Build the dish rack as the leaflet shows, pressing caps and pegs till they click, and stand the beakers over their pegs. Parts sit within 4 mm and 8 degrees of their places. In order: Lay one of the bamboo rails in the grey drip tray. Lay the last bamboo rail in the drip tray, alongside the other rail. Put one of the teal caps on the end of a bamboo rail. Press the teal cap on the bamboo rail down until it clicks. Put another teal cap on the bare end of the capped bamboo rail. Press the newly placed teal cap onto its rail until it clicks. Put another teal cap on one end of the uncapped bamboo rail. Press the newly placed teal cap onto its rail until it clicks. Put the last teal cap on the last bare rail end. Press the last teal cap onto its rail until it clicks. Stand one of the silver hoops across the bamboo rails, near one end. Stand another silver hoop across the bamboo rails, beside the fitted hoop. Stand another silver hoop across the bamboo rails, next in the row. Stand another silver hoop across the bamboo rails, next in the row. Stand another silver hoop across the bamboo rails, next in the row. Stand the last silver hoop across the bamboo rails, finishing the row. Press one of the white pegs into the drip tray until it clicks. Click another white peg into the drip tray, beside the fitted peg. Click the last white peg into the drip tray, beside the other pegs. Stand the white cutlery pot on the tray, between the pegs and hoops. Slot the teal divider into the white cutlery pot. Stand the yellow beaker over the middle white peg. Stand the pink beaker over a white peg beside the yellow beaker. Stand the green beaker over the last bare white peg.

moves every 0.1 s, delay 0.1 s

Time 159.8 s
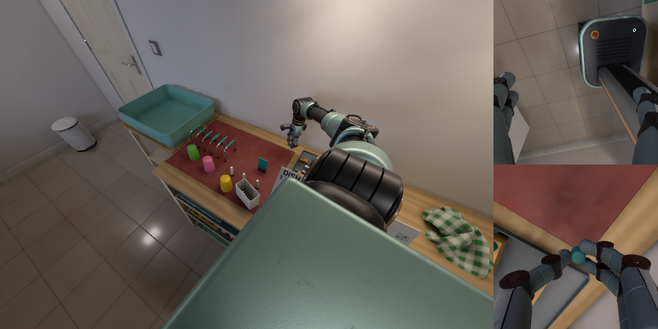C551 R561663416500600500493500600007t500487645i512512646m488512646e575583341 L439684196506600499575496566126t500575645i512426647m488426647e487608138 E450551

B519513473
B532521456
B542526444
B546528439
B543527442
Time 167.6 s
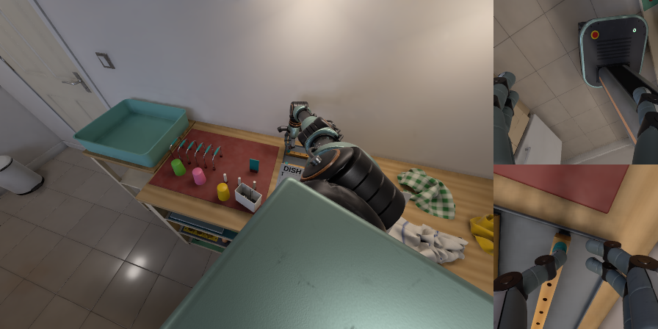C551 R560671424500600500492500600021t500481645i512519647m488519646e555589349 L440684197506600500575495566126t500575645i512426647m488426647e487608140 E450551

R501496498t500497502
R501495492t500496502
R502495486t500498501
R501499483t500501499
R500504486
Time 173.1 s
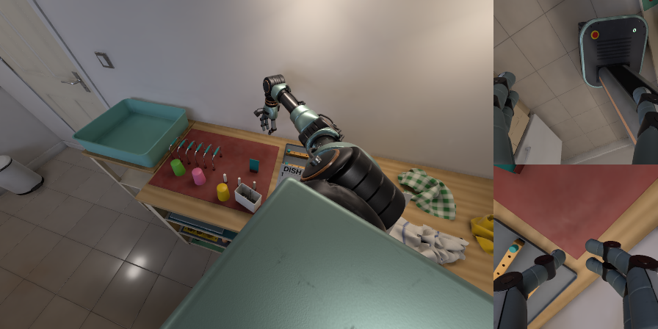C551 R527642422499600500456499590022t500480646i512519647m488519646e555589348 L439684196506600499575496566126t500575645i512426647m488426647e487608138 E450551

R444498492501481501500
R443498489501481501500
R445498486501481500500
R447499483501482500500
R447499480500482500500
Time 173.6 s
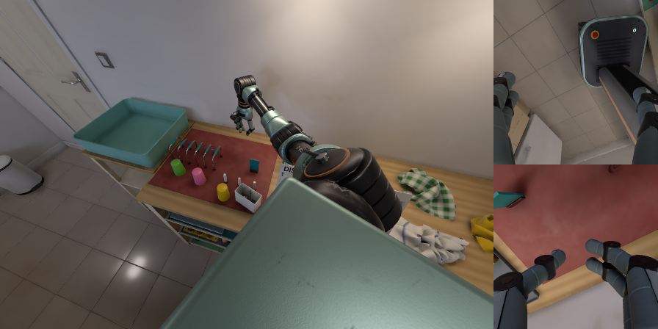C551 R497641419498600501428498569022t500480646i512519647m488519646e533595348 L440684196506600499575496566126t500575645i512426647m488426647e487608138 E450551

R447499477500481501500
R450498475501482501500
R452499473501483500500
R457502474501485500500
R466507477500487500500
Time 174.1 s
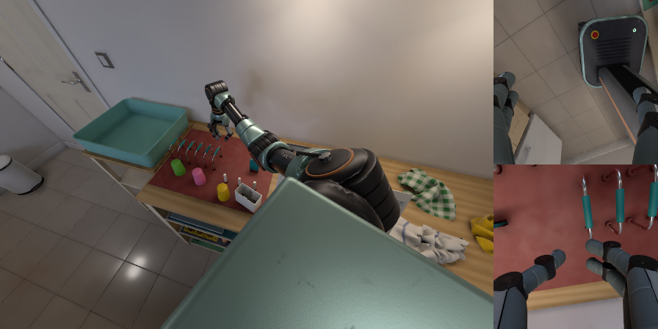C551 R467642406498600501408498539022t500480646i512519647m488519646e515599343 L440684196506600499575496566126t500575645i512426647m488426647e488608138 E450551

R481513485500492501500
R494516494
R500511499
R501503500500500500500
hold
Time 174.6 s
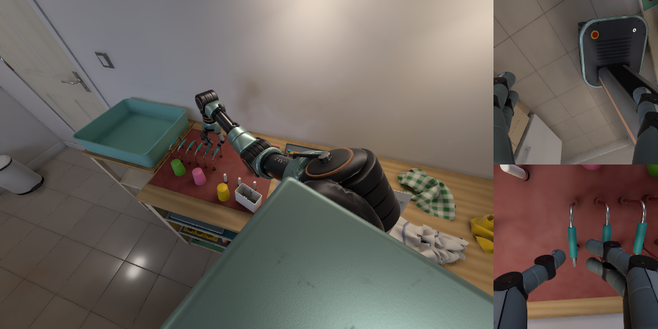C551 R459648401497600501405497530022t500480646i512519647m488519646e509602338 L440684196506600499575496566126t500575645i512426647m488426647e488608138 E450551

hold
R501507499
R502515499500499500500
R503519499
R502518499
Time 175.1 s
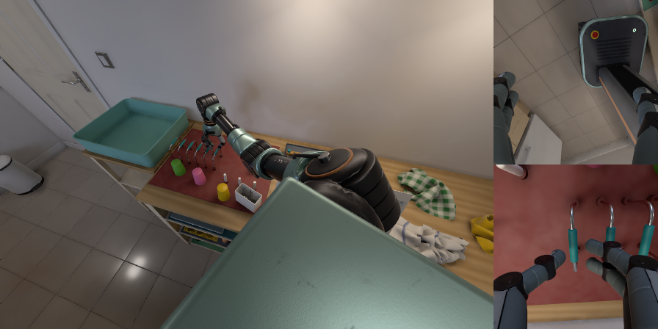C551 R460652401497600501404497529022t500480646i512519647m488519646e510602338 L440684196506600499575496566126t500575645i512426647m488426647e488608139 E450551

R501515499
R500511499
R500505499
hold
hold
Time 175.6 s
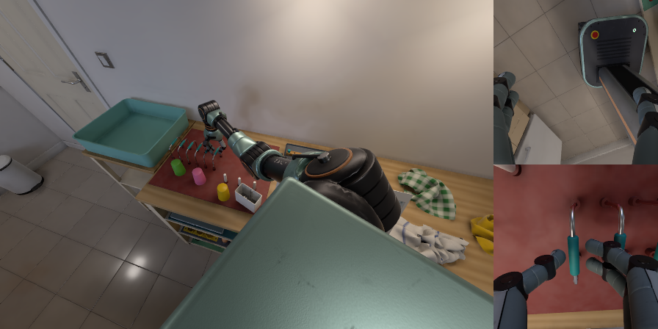C551 R460658401497600501404497529022t500480646i512519647m488519646e509603337 L440684196506600499575496566126t500575645i512426647m488426647e488608138 E450551

hold
hold
hold
R502499499
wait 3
R501499499500500499500
R502499499500500497500
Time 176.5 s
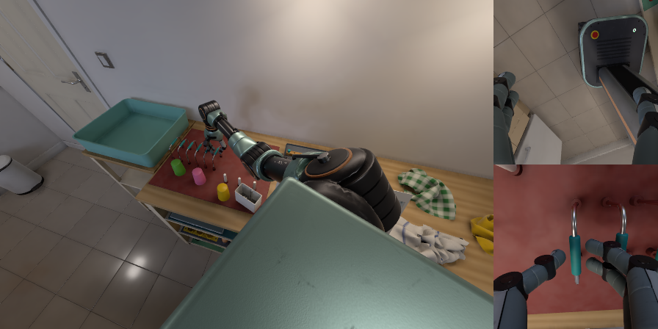C551 R460659401497600501404497529022t500480646i512519647m488519646e510604337 L440684196506600499575496566126t500575645i512426647m488426647e488608138 E450551

R502498498499501497500
R502498498499501497500
R501499499
hold
hold
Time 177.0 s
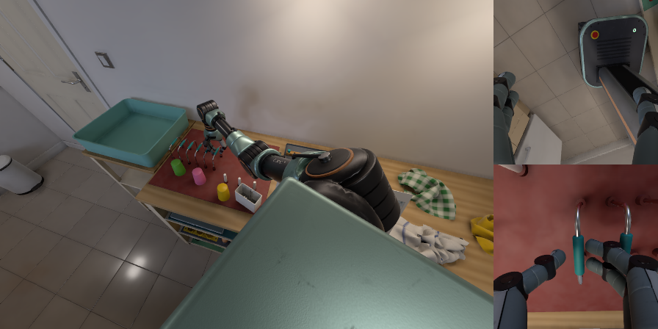C551 R461659401502600500404502529022t500480646i512519647m488519646e508602337 L440684196506600499575496566126t500575645i512426647m488426647e488608138 E450551

hold
Rt500505500i500495500m500496500
hold
Rt500505500i500495500m500496500
Rt500505500i500495500m500496500
Rt500505500i500495500m500496500
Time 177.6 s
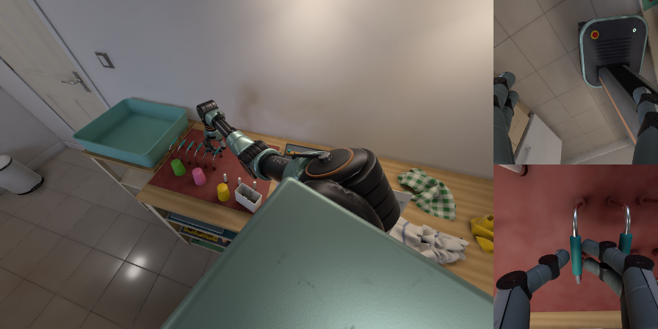C551 R461659401502600500404502529013t500485646i512514647m488515646e508602337 L440684196506600499575496566126t500575645i512426647m488426647e488608138 E450551

Rt500505500i500495500m500496500
Rt500500499i500500499m500496501
Rt500504498i500497498m500499499
Rt500508496i500494497m500496498
Rt500513495i500491497m500494497
Ri500491497m500493497
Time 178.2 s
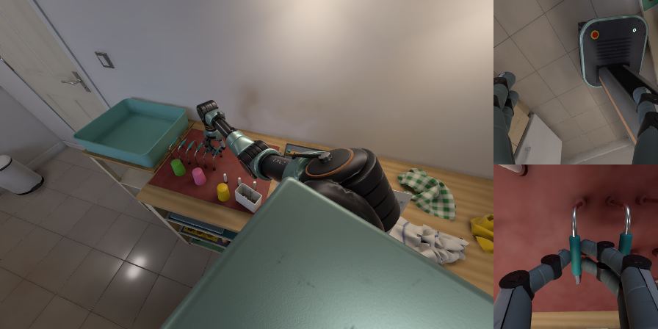C551 R461659401502600500404502529008t500487645i512512646m488513646e508602337 L440684196506600499575496566126t500575645i512426647m488426647e488608138 E450551

Rm500492497
Rt500510496i500490497
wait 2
R501491499
R501483499
R501478500
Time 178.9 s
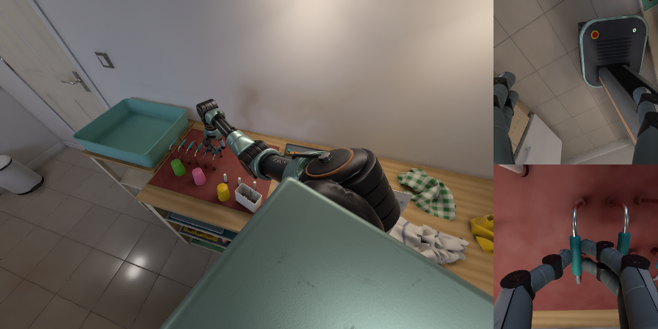C551 R461656401502600500404502529007t500488645i512512647m488512646e508602337 L440684196506600499575496566126t500575645i512426647m488426647e488608138 E450551

R503477501
R511476509500499500500
R521477517500498500500
R533484525500497500500
R541492529500496500500
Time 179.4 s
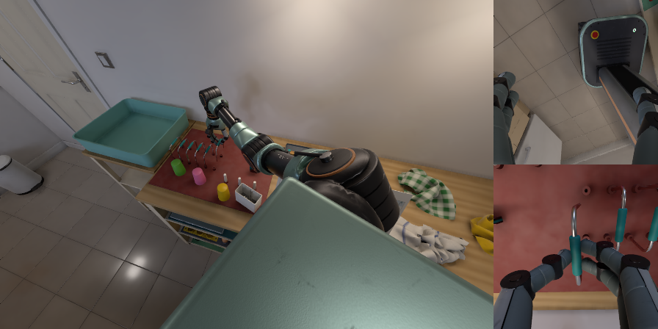C551 R467645406502600500404502528007t500488645i512512647m488513646e511599341 L440684196506600499575496566126t500575645i512426647m488426647e488608139 E450551

R546497529500495501500
R547498526500495501500
R550498523500495500500
R550498518500495500500
R552498515501496500500
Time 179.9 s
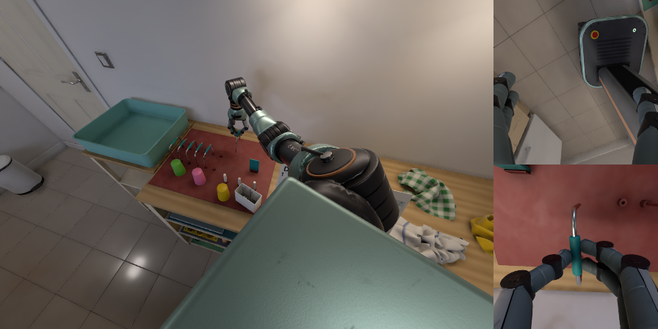C551 R492644420501600499402501519007t500488645i512512647m488512646e523593348 L440684196506600499575496566126t500575645i512426647m488426647e487608138 E450551

R552499511501496500500
R553499507501495501500
R555499504500495501500
R554498499500496500500
R553498496500496500500
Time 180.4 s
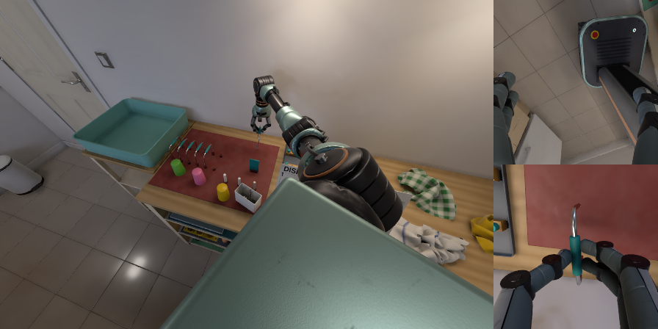C551 R520644425500600500401500511007t500488645i512512647m488512646e542590350 L440684196506600499575496566126t500575645i512426647m488426647e487608138 E450551

R551498492500496500500
R547498490500496500500
R535498491500497501500
R524498493500498501500
R512498495
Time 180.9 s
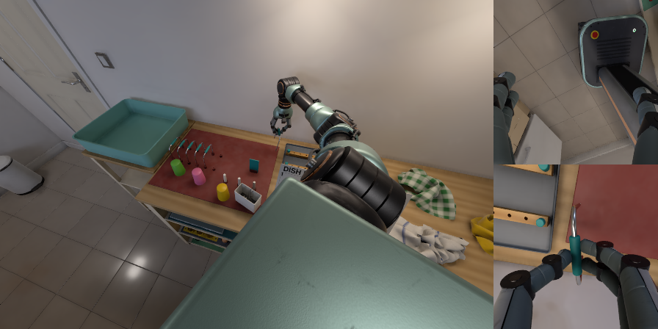C551 R543644422499600500400499504007t500488645i512512647m488512646e565584346 L439684196506600499575496566126t500575645i512426647m488426647e487608138 E450551

hold
hold
hold
hold
hold
hold
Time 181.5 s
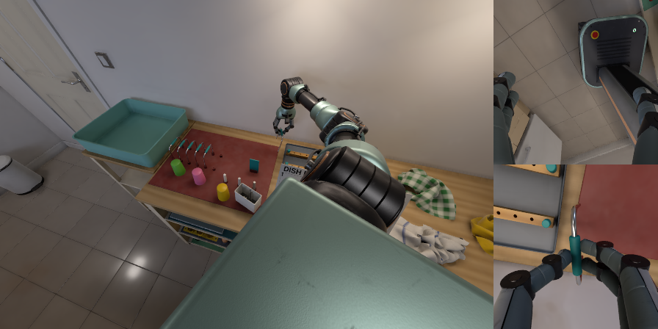C551 R545644422499600500400499504007t500488645i512512647m488513646e569582345 L439684196506600499575496566126t500575645i512426647m488426647e487608138 E450551

R500498498
hold
hold
hold
B498500495
B491501482
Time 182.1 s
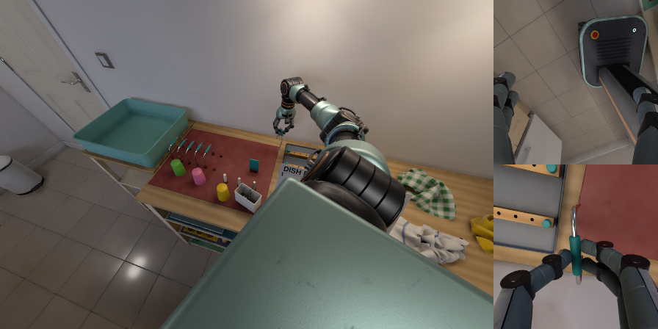C551 R545644421499600500400499504007t500488645i512512647m488513646e569582345 L439684196506600499575496566126t500575645i512426647m488426647e487608138 E450551

B481502464
B473503448
B469504440
B469504441
B474504451
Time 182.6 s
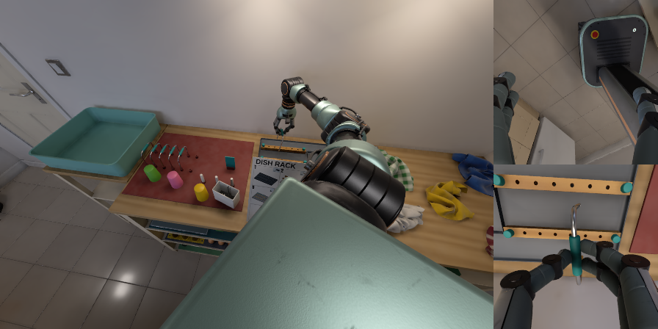C551 R545644421499600500400499504007t500488645i512512647m488512646e565581347 L439684196506600499575496566126t500575645i512426647m488426647e487608138 E450551

B483503465
B493501484
hold
R496502502
hold
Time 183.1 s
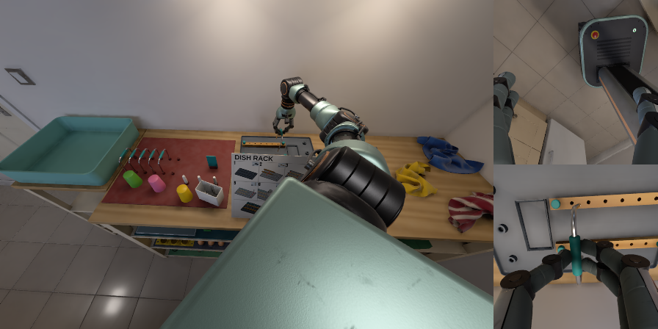C551 R545644422499600500400499504007t500488645i512512647m488513646e569582346 L439684196506600500575496566126t500575645i512426647m488426647e487608139 E450551

hold
hold
hold
hold
hold
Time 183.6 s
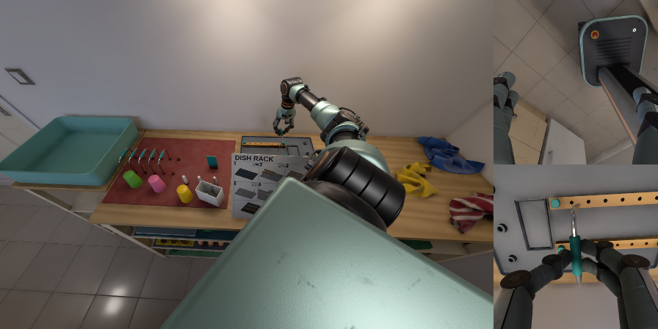C551 R545644421499600500400499504007t500488645i512512647m488513646e569582346 L439684196506600500575496566126t500575645i512426647m488426647e487608139 E450551

hold
hold
R503501498
R506505498
R505511499
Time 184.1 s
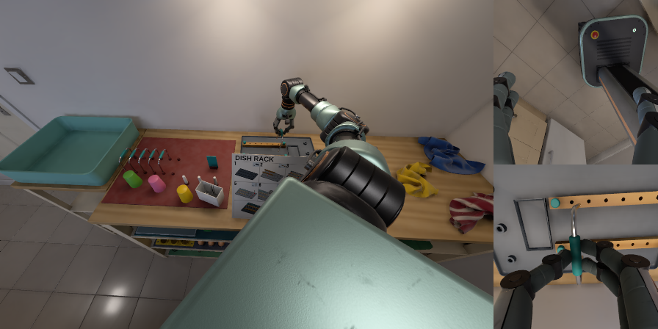C551 R546645421499600500400499504007t500488645i512512647m488513646e569582345 L439684196506600499575496566126t500575645i512426647m488426647e487608138 E450551

R501515499
R500510499
R500502499t500509496m500491496
hold
hold
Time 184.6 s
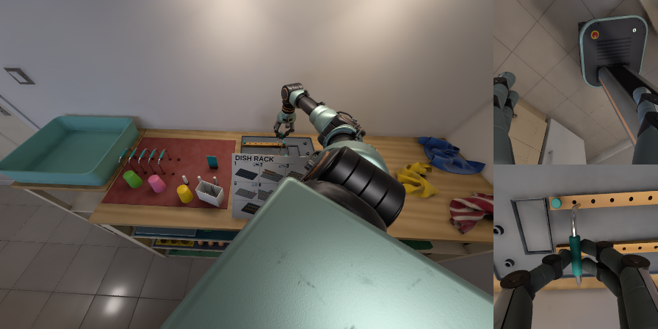C551 R547650421499600500400499504007t500488645i512512647m488512646e568584345 L439684196506600499575496566126t500575645i512426647m488426647e487608138 E450551

R500499498499501500500
R500500499498501501500
R499500499498501502500
R500500499498501502500
hold
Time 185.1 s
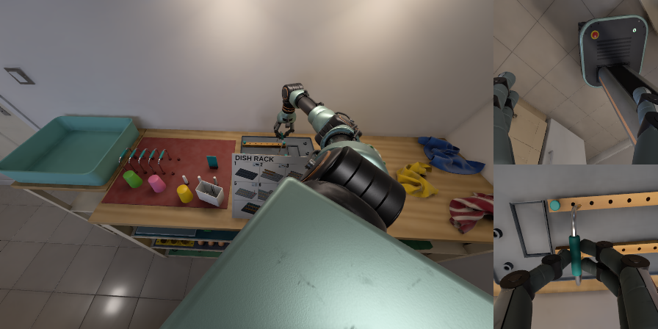C551 R546651421497600497400498505007t500488645i512512647m488512646e566585345 L439684196506600499575496566126t500575645i512426647m488426647e487608138 E450551

hold
hold
R500499499500500501500
R500500499500500503500
R500501498499500503500
R501501498499500503500
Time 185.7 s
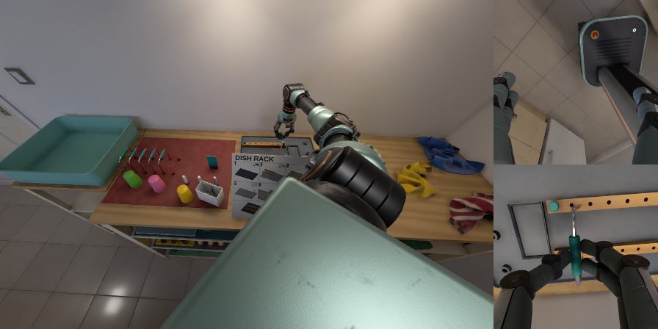C551 R546651421495600496400495505007t500488645i512512647m488512646e566585346 L439684196506600499575496566126t500575645i512426647m488426647e487608138 E450551

R499502499
R500504499
R500505498
R500505498
hold
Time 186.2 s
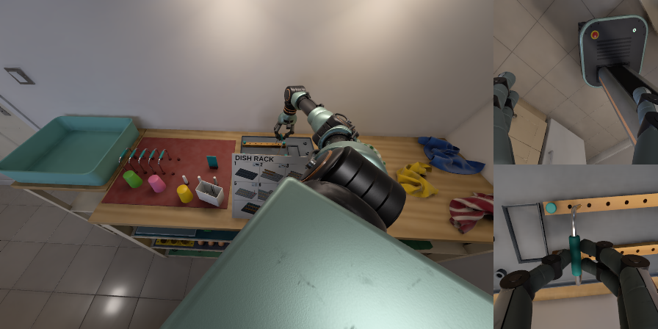C551 R546654421492600495400492505007t500488645i512511647m488512646e565585346 L439684196506600499575496566126t500575645i512426647m488426647e487608138 E450551

R499502499t500510496m500493497
hold
hold
R499497499
R499493499
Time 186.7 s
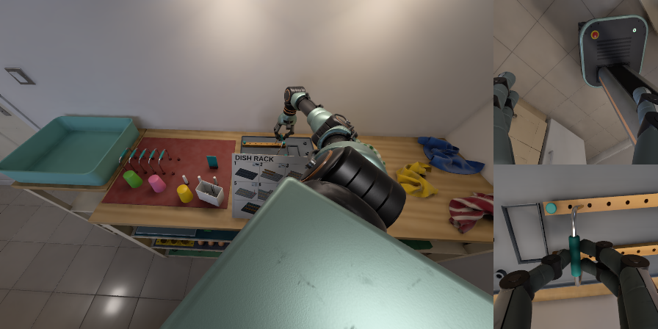C551 R546654421492600496400492506007t500487645i512511647m488511645e564586346 L439684196506600500575496566126t500575645i512426647m488426647e487608139 E450551

R500489499
R500488499
R500492498
hold
hold
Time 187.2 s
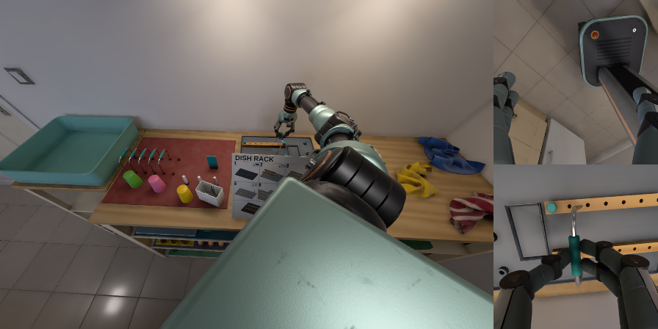C551 R546650421492600496400492506007t500487645i512511647m488512645e566584346 L439684196506600499575496566126t500575645i512426647m488426647e487608138 E450551

hold
hold
hold
R500498499500500499500
R500498499500500497500
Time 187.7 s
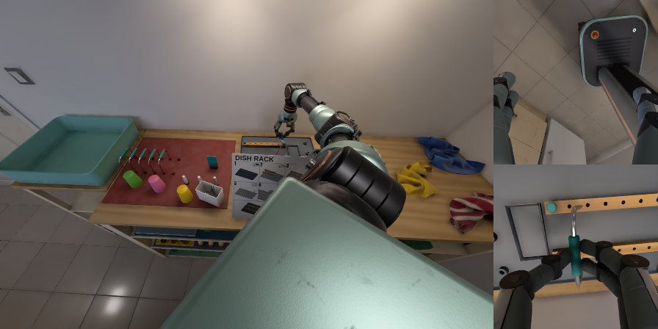C551 R546650421492600495400493506007t500487645i512511647m488512645e566584346 L439684196506600499575496566126t500575645i512426647m488426647e487608138 E450551

R499499499499499496500
R498500499499499496500
R498500499500499496500
R500499499500500496500
R500499498
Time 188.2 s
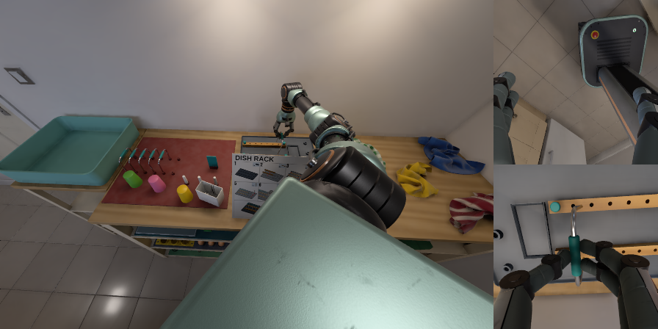C551 R546651421499600495400500504007t500487645i512511647m488512645e563586347 L439684196506600499575496566126t500575645i512426647m488426647e487608138 E450551

R500499498500500499500t500511496i500491496m500494498
hold
hold
R499499499500500498500
R499500499500500497500
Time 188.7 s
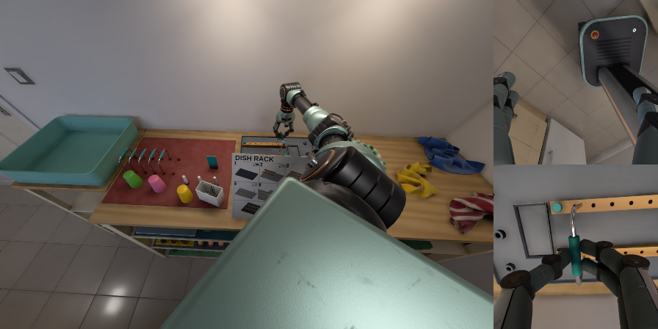C551 R546651421501600494400501504007t500488646i512511647m488512646e562586347 L439684196506600499575496566126t500575645i512426647m488426647e487608138 E450551

R499501498500501497500
R500501498500501497500
R500503498500500497500
R500504498
R500505498
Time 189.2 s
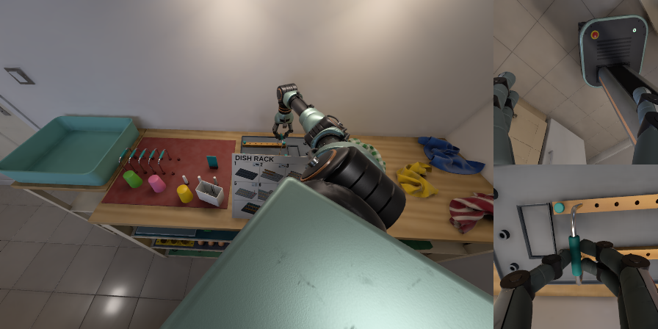C551 R546653421507600494400507505007t500488646i512511647m488512646e559588347 L439684196506600499575496566126t500575645i512426647m488426647e487608138 E450551

R500505499
hold
R499504499
hold
hold
R500499499
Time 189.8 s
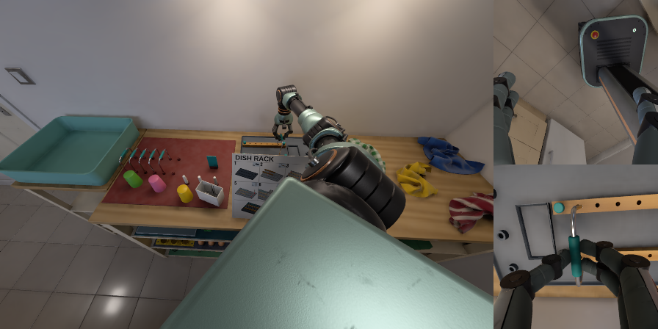C551 R546654422507600494400507505007t500488646i512511646m488512646e558588348 L439684196506600500575496566126t500575645i512426647m488426647e487608139 E450551

R500494499
R500491499
R500489498
R500491498
hold
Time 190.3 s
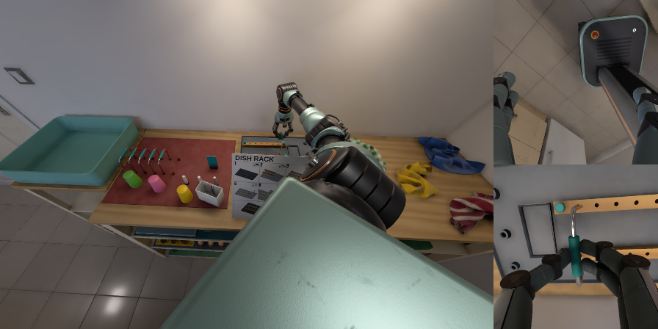C551 R546651421507600494400507505007t500487646i512511646m488512646e560587347 L439684196506600499575496566126t500575645i512426647m488426647e487608138 E450551

hold
hold
hold
hold
R500499498500501498500
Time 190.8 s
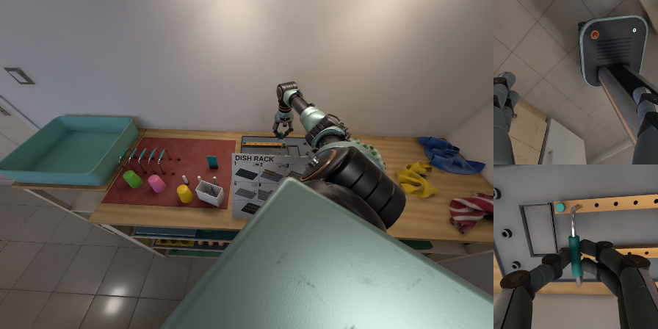C551 R546650421507600494400507505007t500487646i512511646m488512646e560587347 L439684196506600499575496566126t500575645i512426647m488426647e487608138 E450551

R499500498500501496500
R499501498500501495500
R499500499500501494500
hold
R500499499
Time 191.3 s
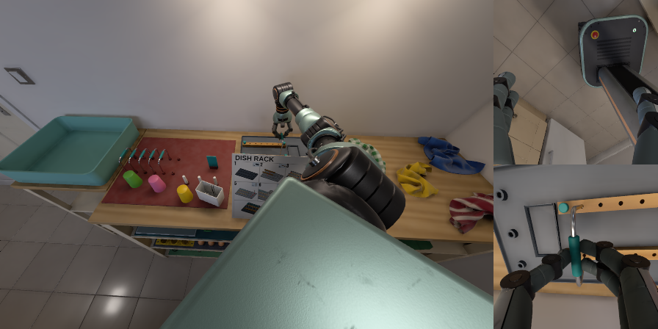C551 R546651421514599493401514506007t500487646i512511646m488512646e557589347 L439684196506600499575496566126t500575645i512426647m488426647e487608138 E450551

hold
hold
R500502497
R500506497
R500508498
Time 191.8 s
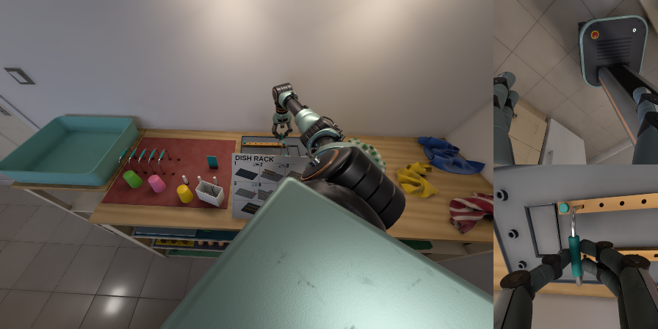C551 R546652421514599493401515507007t500487646i512511646m488512646e556589348 L439684196506600499575496566126t500575645i512426647m488426647e487608138 E450551

R500507499
R499504498
hold
hold
hold
R502501499
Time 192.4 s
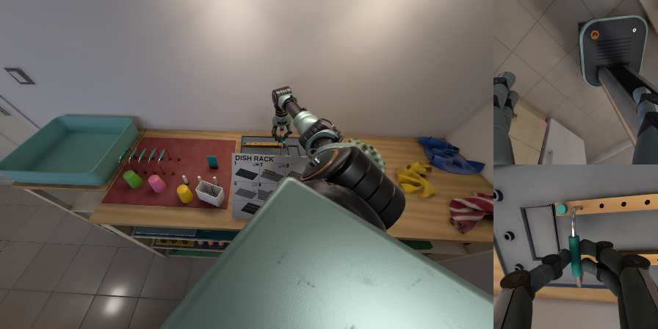C551 R546655421514599493401515507007t500487646i512511646m488512646e555590347 L439684196506600499575496566126t500575645i512426647m488426647e487608138 E450551

R503505499
R502507498
R500506499
R500503499
hold
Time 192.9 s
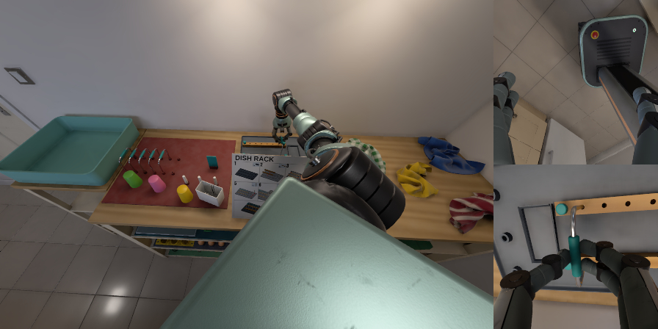C551 R547658421514599493401515507007t500487646i512511646m488512646e554591347 L439684196506600499575496566126t500575645i512426647m488426647e487608138 E450551

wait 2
Rt500506498i500496499m500497499
R499501499t500499500i500499500m500499500
Rt500498500i500502500m500502500
Rt500497500i500503500m500503500
Rt500497500i500504500m500504500
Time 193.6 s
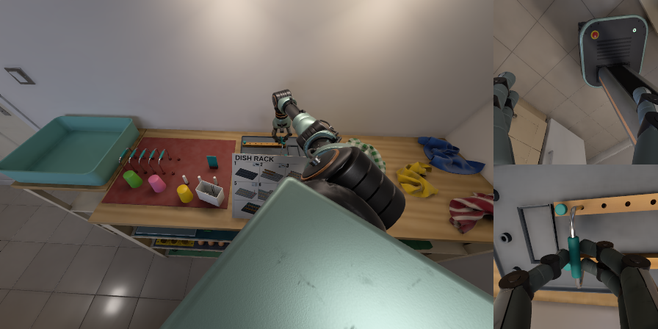C551 R547659421514599493401515507010t500486646i512512646m488513646e554591347 L439684196506600499575496566126t500575645i512426647m488426647e487608139 E450551

Rt500497500m500502500
hold
hold
Ri500501500m500501501
hold
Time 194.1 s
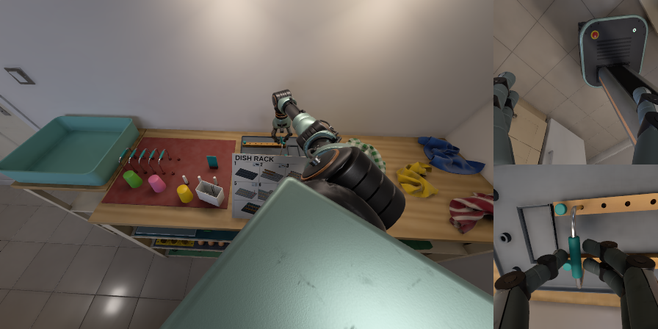C551 R547659421514599493401515507016t500482646i512516647m488515646e554591347 L439684196506600499575496566126t500575645i512426647m488426647e487608139 E450551

R500497498t500501500
R500495498
R500491499
R501486499
R499477498501501500500
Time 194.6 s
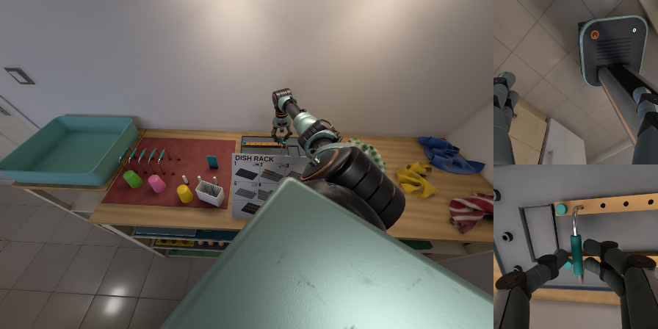C551 R546656421514599493401515507016t500483646i512516647m488517647e554591347 L439684196506600499575496566126t500575645i512426647m488426647e487608138 E450551

R495468498501502500500
R487464498501505501500
R476466498502510502500
R467475498503514503500
R461484498503516504500
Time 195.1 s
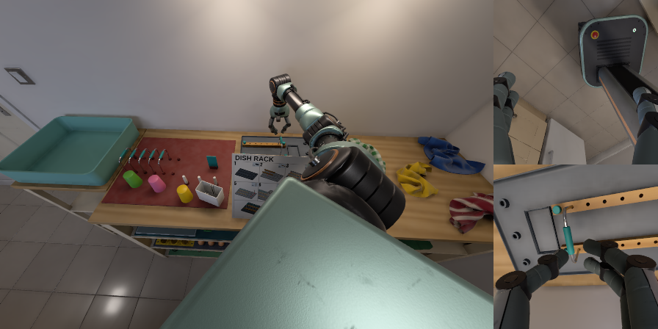C551 R539641421512599495402513518016t500483646i512516647m488516647e558587348 L439684196506600499575496566126t500575645i512426647m488426647e487608139 E450551

R461492498503517504500
R460496498503518504500
R462498498503516504500
R464499498503515504500
R469499498502513504500
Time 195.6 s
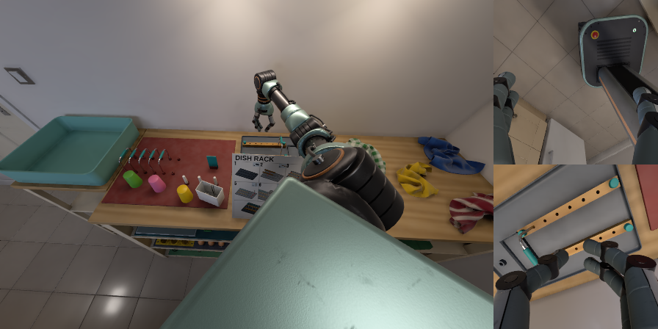C551 R518638420504600498412504547016t500483646i512516647m488517647e548590349 L439684196506600499575496566126t500575645i512426647m488426647e487608138 E450551

R478499498502509503500
R488499498501506502500
R495499498
hold
hold
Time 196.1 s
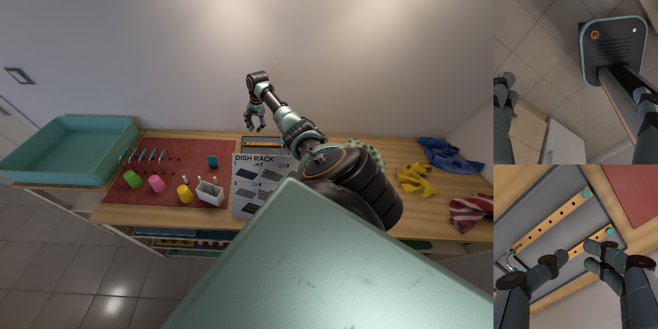C551 R510638420500600500419500558016t500483646i512516647m488517647e543592349 L440684196506600499575496566126t500575645i512426647m488426647e487608138 E450551

hold
B503501505
B513504518
B527509536
B539514551
B546517561
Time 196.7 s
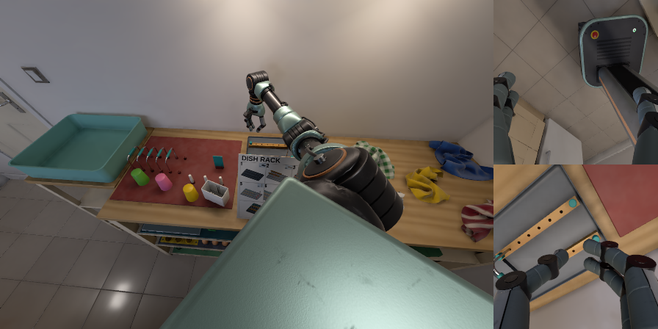C551 R509638421499600500418499558016t500483646i512516647m488516647e540592350 L438684197505600500575496566126t500575645i512426647m488426647e484608139 E450551

B546517561
B539514552
B528510539
R510495495501500501500 B514505521
hold
